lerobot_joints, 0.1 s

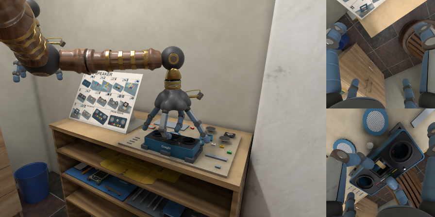R joints -46 70 97 115 110 91 -58, 583 -350 68, 0 -3 -100, -98 20 0, 47, tips 0 -34 164, 131 0 169, 0 34 163, -129 0 170. L joints 61 99 -91 116 -82 85 -35, 609 297 262, 0 0 -100, 0 -100 0, 195, tips 0 110 179, 110 0 179, 0 -110 179, -110 0 179. Torso joints 410. Camera -52 -509 373, 91 29 -29, 30 -95 1
{"right_j1.pos": -46.0, "right_j2.pos": 70.1, "right_j3.pos": 97.0, "right_j4.pos": 115.0, "right_j5.pos": 110.4, "right_j6.pos": 90.7, "right_j7.pos": -58.2, "right_grip.pos": 24, "right_thumb_x.pos": 0.0, "right_thumb_y.pos": -33.5, "right_thumb_z.pos": 163.6, "right_index_x.pos": 131.2, "right_index_y.pos": -0.2, "right_index_z.pos": 168.9, "right_middle_x.pos": 0.2, "right_middle_y.pos": 33.5, "right_middle_z.pos": 163.1, "right_ring_x.pos": -129.3, "right_ring_y.pos": -0.2, "right_ring_z.pos": 170.2, "left_j1.pos": 60.8, "left_j2.pos": 99.2, "left_j3.pos": -91.2, "left_j4.pos": 115.8, "left_j5.pos": -82.4, "left_j6.pos": 84.9, "left_j7.pos": -35.3, "left_grip.pos": 100, "left_thumb_x.pos": 0.0, "left_thumb_y.pos": 109.8, "left_thumb_z.pos": 178.8, "left_index_x.pos": 109.9, "left_index_y.pos": 0.0, "left_index_z.pos": 178.8, "left_middle_x.pos": 0.0, "left_middle_y.pos": -109.8, "left_middle_z.pos": 178.8, "left_ring_x.pos": -109.8, "left_ring_y.pos": 0.0, "left_ring_z.pos": 178.8, "t1.pos": 410.1}

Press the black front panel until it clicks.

{"right_j1.pos": -46.0, "right_j2.pos": 70.1, "right_j3.pos": 96.9, "right_j4.pos": 115.0, "right_j5.pos": 110.3, "right_j6.pos": 90.7, "right_j7.pos": -58.1, "right_grip.pos": 25, "right_thumb_x.pos": 0.0, "right_thumb_y.pos": -33.7, "right_thumb_z.pos": 163.4, "right_index_x.pos": 144.2, "right_index_y.pos": -0.2, "right_index_z.pos": 159.0, "right_middle_x.pos": 0.2, "right_middle_y.pos": 34.0, "right_middle_z.pos": 163.3, "right_ring_x.pos": -144.3, "right_ring_y.pos": -0.2, "right_ring_z.pos": 159.2, "left_j1.pos": 60.7, "left_j2.pos": 99.2, "left_j3.pos": -91.2, "left_j4.pos": 115.8, "left_j5.pos": -82.4, "left_j6.pos": 84.9, "left_j7.pos": -35.3, "left_grip.pos": 100, "left_thumb_x.pos": 0.0, "left_thumb_y.pos": 109.8, "left_thumb_z.pos": 178.8, "left_index_x.pos": 109.9, "left_index_y.pos": 0.0, "left_index_z.pos": 178.8, "left_middle_x.pos": 0.0, "left_middle_y.pos": -109.9, "left_middle_z.pos": 178.8, "left_ring_x.pos": -109.8, "left_ring_y.pos": 0.0, "left_ring_z.pos": 178.8, "t1.pos": 410.1}
